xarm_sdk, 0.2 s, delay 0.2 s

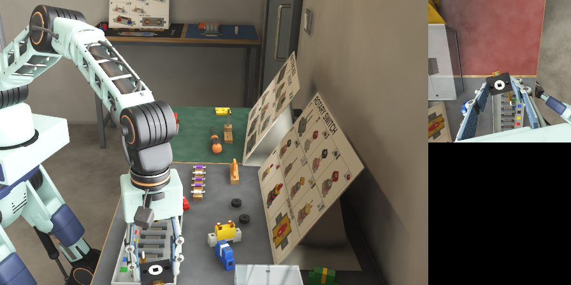R 598 -311 123, 1 0 -100, -85 -53 0, 57. Base. Camera 866 -865 681, -25 86 -45, 96 29 2
arm.set_servo_cartesian([597.9, -311.0, 123.2, -179.7, -0.2, -57.8])
arm.set_gripper_position(349)
base.move(0.0, 0.0, 0.0)

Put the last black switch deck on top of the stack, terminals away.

arm.set_servo_cartesian([566.1, -215.3, 141.1, -180.0, 0.5, -44.3])
arm.set_gripper_position(292)
base.move(0.0, 0.2, 0.0)
